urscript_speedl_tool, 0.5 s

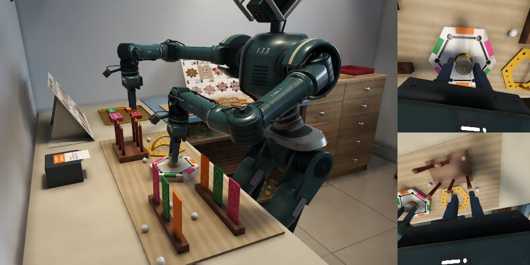R -267 322 1219, 0 100 1, -41 0 91, 25. L -94 444 997, -15 99 -3, -24 -1 97, 45. Base. Camera 1294, 0 34 94, 100 1 0

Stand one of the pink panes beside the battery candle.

speedl(in_tool([0.000, 0.000, 0.000, 0.00, 0.00, 0.00]), a=5) # right
rq_move(196) # right
speedl(in_tool([0.011, -0.032, -0.116, 0.00, 0.00, 0.04]), a=5) # left
rq_move(152) # left
set_base([0.000, 0.000, 0.000])
